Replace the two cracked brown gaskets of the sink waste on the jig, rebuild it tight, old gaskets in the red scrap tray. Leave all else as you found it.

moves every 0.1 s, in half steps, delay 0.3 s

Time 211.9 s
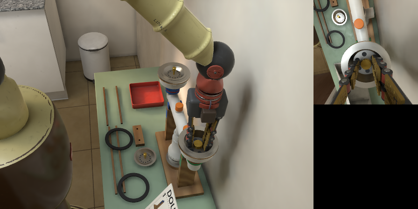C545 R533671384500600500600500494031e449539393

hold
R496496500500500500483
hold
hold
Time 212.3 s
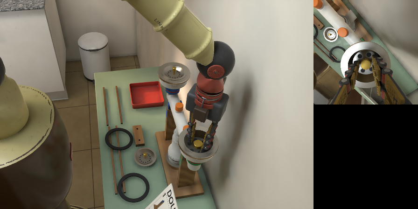C545 R534671384500600500588500453031e449539393

hold
hold
hold
hold
hold
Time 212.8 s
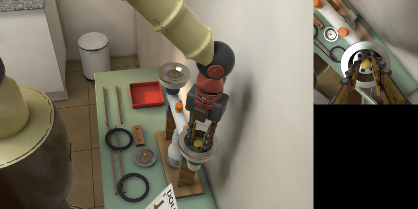C545 R533671384499600500588500453026e449539393

hold
hold
R498496502500492500500
R498496502500454500500
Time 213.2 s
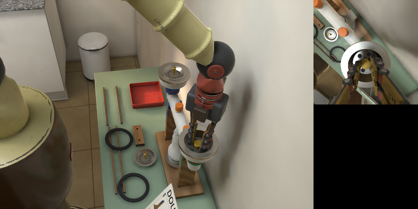C545 R533671384499600500588500453023e449539393

R498496502500412500500
R498496502502390500500
R498496502502386500500
R498496502502384500500
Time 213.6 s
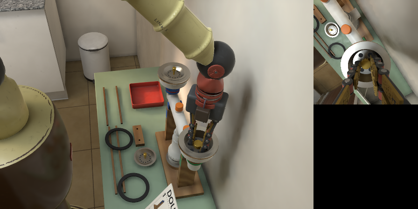C545 R533671384499600500596500473022e449539393

R498496502502384500500
R496496502502386500500
R496498502502386500500
R496498502502384500500
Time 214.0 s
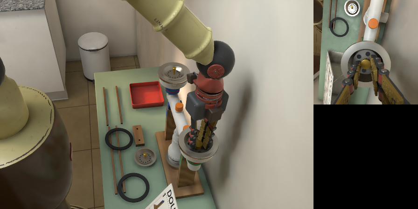C545 R534671384500600500586500552022e449539393

R496498502502384500500
R496498502502384500500
R496498502502386500500
R496498502502386500500
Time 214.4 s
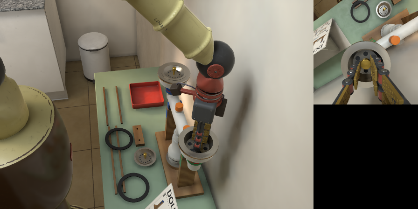C545 R534671384500600499521500598022e449539393

R496498502502384500500
R496498500502384502500
R496498500500386502500
R496498500500386500500
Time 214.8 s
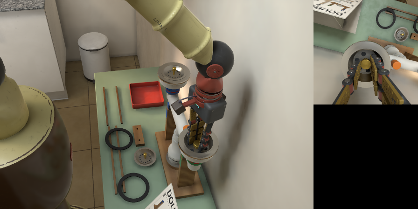C545 R534671384501600500443501582022e448539393

R496498500500384500500
R496498500500384502500
R496498500500384502500
R496498500502384500500
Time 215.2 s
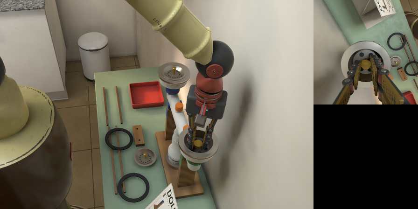C545 R534671384501600500401501515022e448539393

R496498500502392500500
R496498500500430500500
hold
hold
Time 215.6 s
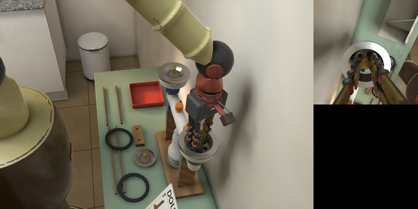C545 R533671384500600500422501438022e448539393

hold
R498498500500500500510
R498498500500500500509
hold
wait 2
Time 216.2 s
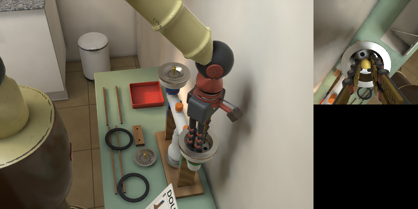C545 R533671384500600500436500423022e448539393

hold
R498496500500524500500
R498496500500570500500
R498496500498604500500
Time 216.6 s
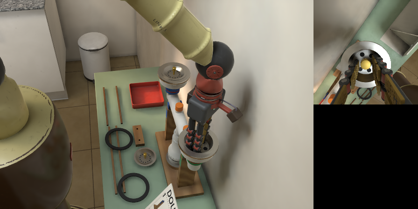C545 R533671384500600500436500423031e449539393

R498496500498616500500
R496496502500616500500
R496496502500616500500
R498498500498616500500
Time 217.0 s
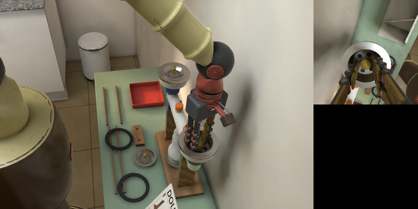C545 R534671384500600500411500455031e449539393

R498498500498618500500
R498498500500618500500
R498496500500616500500
R498496500500616500500
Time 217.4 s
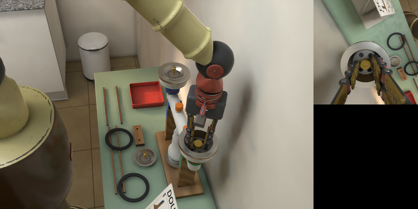C545 R533671384500600500406500535031e449539393

R496496502498616500500
R496496502498618500500
R498496502498618500500
R498496500500616500500
